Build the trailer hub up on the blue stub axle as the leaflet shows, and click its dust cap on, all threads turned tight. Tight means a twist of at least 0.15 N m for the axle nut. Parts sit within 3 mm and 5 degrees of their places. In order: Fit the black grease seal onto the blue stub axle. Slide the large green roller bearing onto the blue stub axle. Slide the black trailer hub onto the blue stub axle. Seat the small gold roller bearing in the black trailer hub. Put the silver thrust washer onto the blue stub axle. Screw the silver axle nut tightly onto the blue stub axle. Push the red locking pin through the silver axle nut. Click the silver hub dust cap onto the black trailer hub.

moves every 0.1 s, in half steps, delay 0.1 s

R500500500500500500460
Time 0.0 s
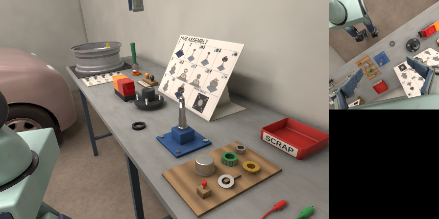C525 R481504415500600500480500598138e424446349

R496512506500500500460
R492532514500500500460
R486556526500500500460
R483576534500500500460
R480586539500500500460
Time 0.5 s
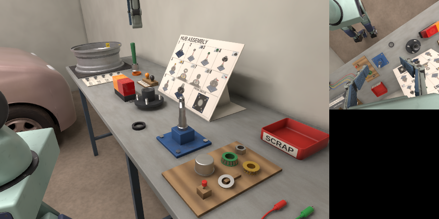C525 R479513419500600500480500598098e425446350

R478588540500500500473
R478588540
R480590537502500499500
R481592535
R483594530
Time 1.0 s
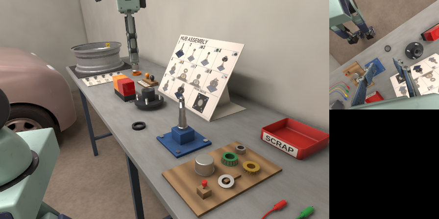C525 R474537429500600499480500598064e428448356

R487596524
R490598519
R492598514
R495598508
R498596505
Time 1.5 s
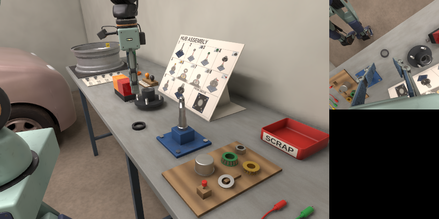C525 R471564435500600500480500598064e435451366

R499596503
R499586498
R499564498
R500536500
hold
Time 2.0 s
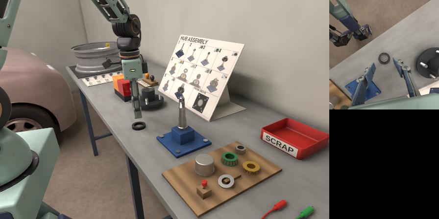C525 R471586435500600500480500598064e442458376

R500502500
hold
hold
R500510500
R500524500
R500538500
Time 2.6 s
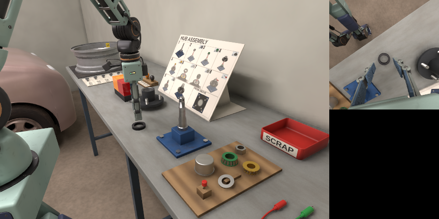C525 R471588435500600500480500598064e443459378

R500546500
R500542500
R500530500
R500516500
hold
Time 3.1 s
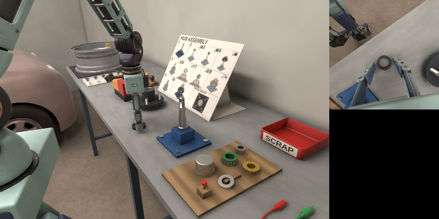C525 R471597435500600500480500598064e446462382

hold
R500500500500500500477
hold
hold
hold
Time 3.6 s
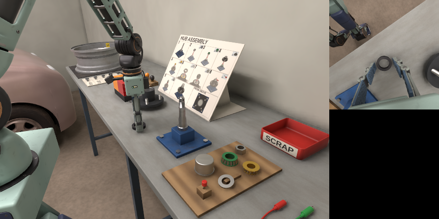C525 R471598435500600500480500598055e446463382

hold
hold
hold
R500486500
R500464500
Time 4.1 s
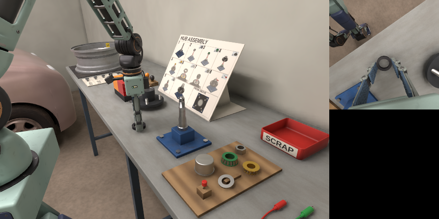C525 R471598435500600500480500598050e446463382

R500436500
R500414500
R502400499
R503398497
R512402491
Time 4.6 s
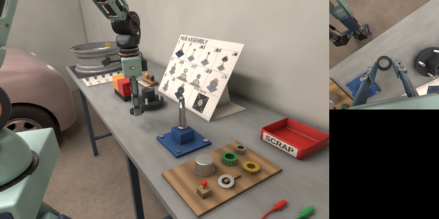C525 R471580435500600501480500598050e440456373

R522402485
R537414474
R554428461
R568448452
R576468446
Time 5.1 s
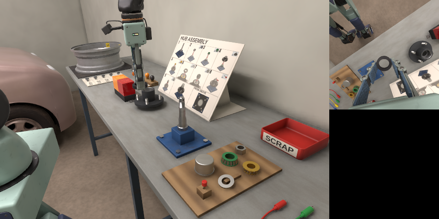C525 R478555429500600500480500598049e434450362

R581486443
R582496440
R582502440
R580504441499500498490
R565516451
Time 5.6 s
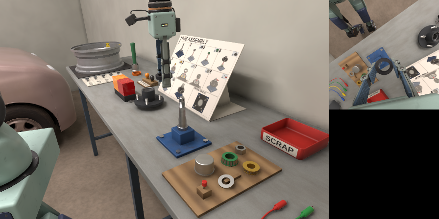C525 R500551414499600500480499598048e439451358

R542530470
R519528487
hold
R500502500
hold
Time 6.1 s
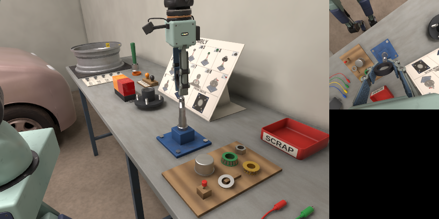C525 R510556406500600500480500598042e444452359

hold
hold
R478498515
R453498530499498503500
R429500543495496515500
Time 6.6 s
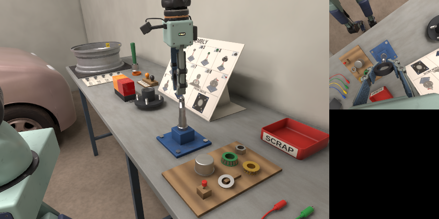C525 R507556408500600500479500598042e444452359

R413502553492496531500
R408508557491496544500
R406516558489494551500
R413534553489492551500
R422554548487492552500
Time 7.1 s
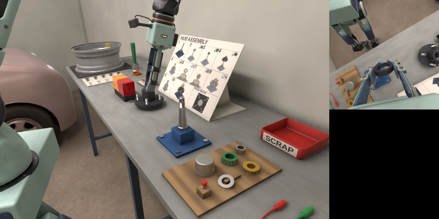C525 R483558423468594491474500597042e450457368

R437574536486494550500
R452592526486494550500
R471602515486494550500
R488602507485494546500
R494596500488496536500
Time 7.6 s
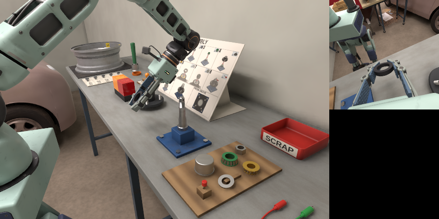C525 R471581430431568476467500595042e471483386

R496584500492498524500
R499558498496498512500
R499536498
R500516500
hold
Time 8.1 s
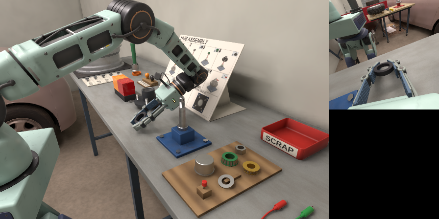C525 R470597430421554471465500594042e481509394

R500500500
hold
R500500500500500500519
hold
hold
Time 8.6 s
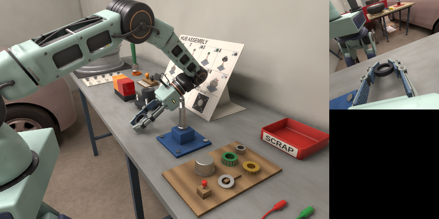C525 R470597430421554471465500594050e481509394

hold
hold
hold
hold
R504494500508500480500
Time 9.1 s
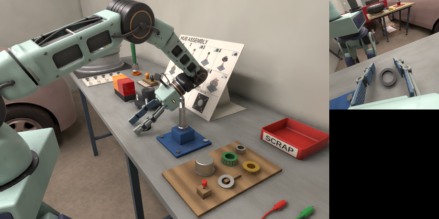C525 R470597430421554471465500594066e481509394

R508488504515500460500
R508482505520500450500
R510486505519500448500
R512486504519500448500
R510484505519500448500
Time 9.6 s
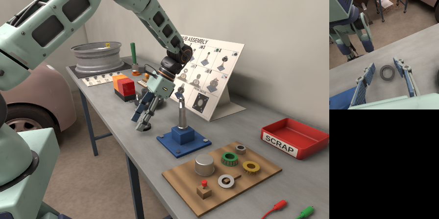C525 R472595431448583481465500594066e470485389

R511486507519500448500
R514488508519500446500
R514486508517500449500
R511484507516500456500
R507490506511500472500
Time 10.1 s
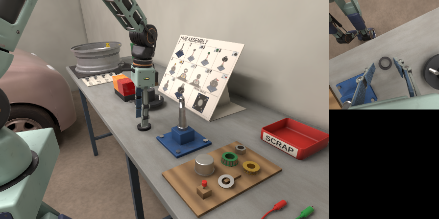C525 R475591433492600497466500594066e449463381

hold
hold
R502500499
R500502500498500501497
R500520500
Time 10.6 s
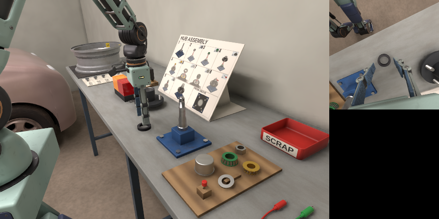C525 R476590433500600500466500594066e443459379

R502538499
R502538499
R500528500
R500516500
hold
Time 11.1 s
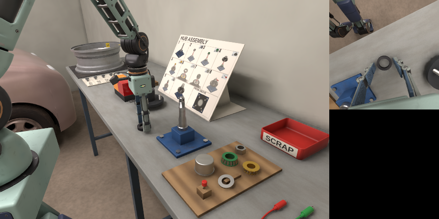C525 R476598433500600500466500594063e446463383

hold
hold
R500500500500500500480
hold
hold
hold
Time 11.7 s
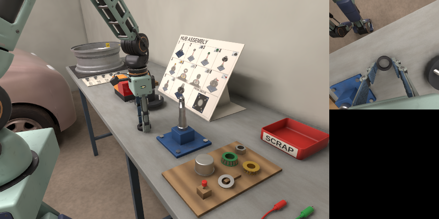C525 R476598433500600500466500594050e446463383

hold
hold
R500500500500498500493
R500500500500498500504
hold
hold
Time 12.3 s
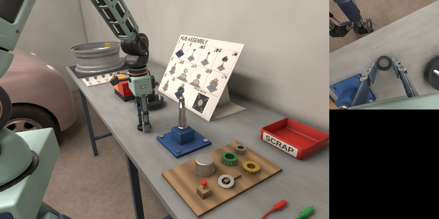C525 R476598433500600500465500594049e446463383

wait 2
R500474500
R500446500
R500416500
R500400500
R504392499
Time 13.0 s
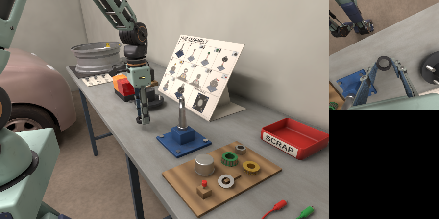C525 R476588433500600500465500594049e442459378

R509392495
R520394486
R533404475
R551422460
R568444447
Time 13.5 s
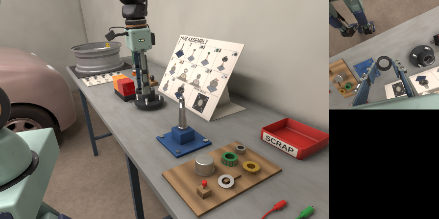C525 R480559430500600500465500594049e435451365

R580468439500502500500
R585488435
R586500432
R581508436
R559522453
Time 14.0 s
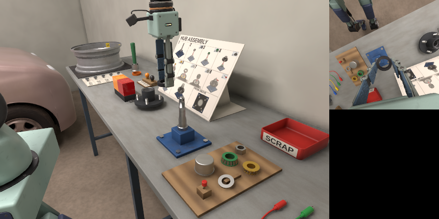C525 R501551414500600501466499594049e439451359

R536532472
R515524488
R503508497
hold
hold
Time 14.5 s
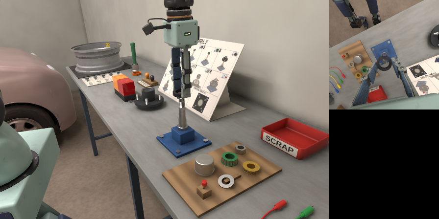C525 R510556406500600500466500594049e444452360

R501524504
R502552506
R501578504
R500590500
R500582500e525520527
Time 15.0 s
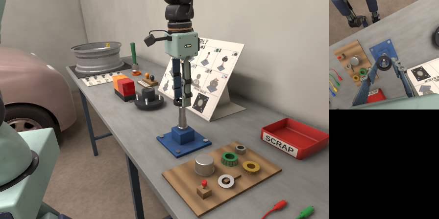C525 R510569407500600500466500594049e449456364

R498560501
R498532501
hold
hold
hold
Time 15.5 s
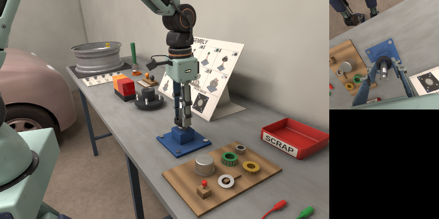C525 R510580407500600500466500594049e452458367

R500510500
R500522500
R500524500
R500520500
R500518500
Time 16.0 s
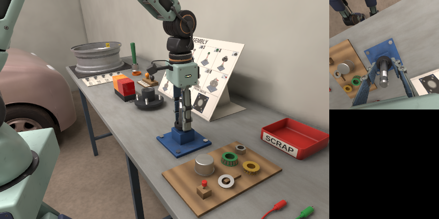C525 R510583407500600500466500594049e453459368

R500524500
R499530498
R499532498
R499526498
R499522498
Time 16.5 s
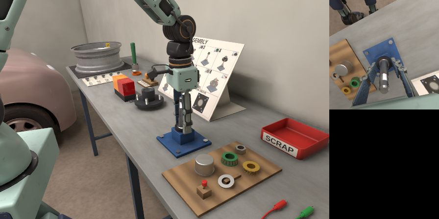C525 R510586407501600500466500594050e455460369

hold
hold
R499512498
R499502498
R499500498
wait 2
R499500498500500500515
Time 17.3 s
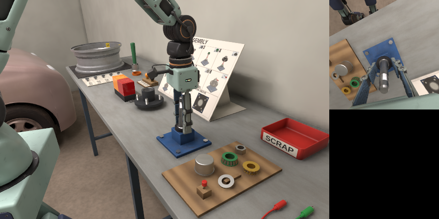C525 R510586407500600500466500594049e454460369

hold
hold
hold
hold
hold
R501486502
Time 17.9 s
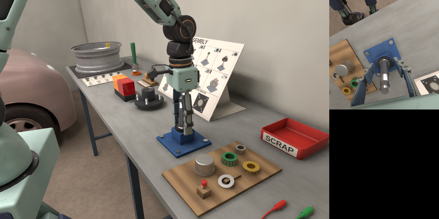C525 R510586407500600500466500594065e454460369

R501460502
R500430500
R500406500
R501392497
R507388495
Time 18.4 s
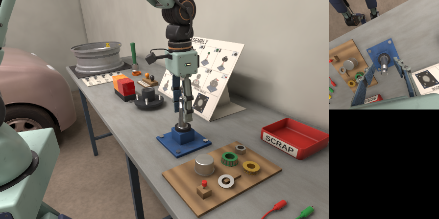C525 R510572407501600500466500594065e449456365

R522404479499506503500
R547432455499512503500
R568464435500516500500
R576488423500518500500
R578508422498518501500
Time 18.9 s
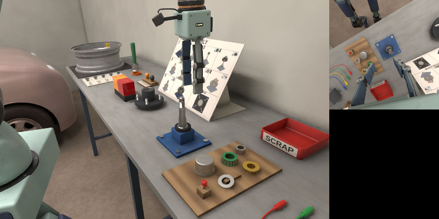C525 R519550398500600501473500596064e446453358

R577526425498518501500
R569548432500518500500
R553572447499518498500
R534594466499518498500
R517606483499518498500
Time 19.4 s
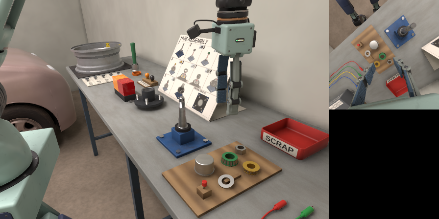C525 R538560380499600500489500599065e459459358

R506600493499514498500
R499578498
R498546501
R500520500
R500504500
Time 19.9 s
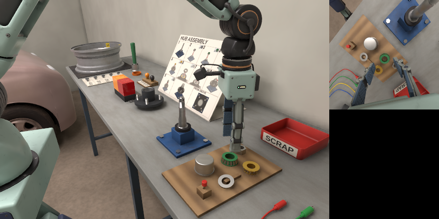C525 R540582377500600500499500600065e468466361

R500500500500502500500
hold
hold
R500516500500500500496
R501536502
